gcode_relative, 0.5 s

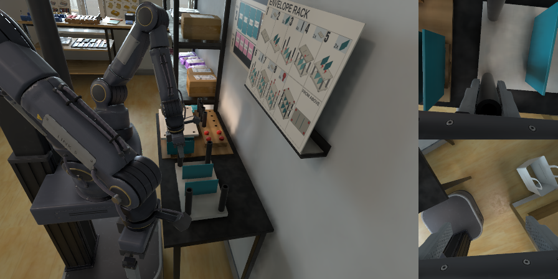R 209 -451 241, 0 0 -100, -33 -95 0, 110. L 341 44 110, 17 1 -99, 2 -100 0, 25. Base. Camera 250 -751 772, 21 78 -59, 98 -19 9

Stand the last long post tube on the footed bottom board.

T2 G91 G1 X0.0 Y0.0 Z-4.4 A-0.1 B-0.3 C0.0 S20.4
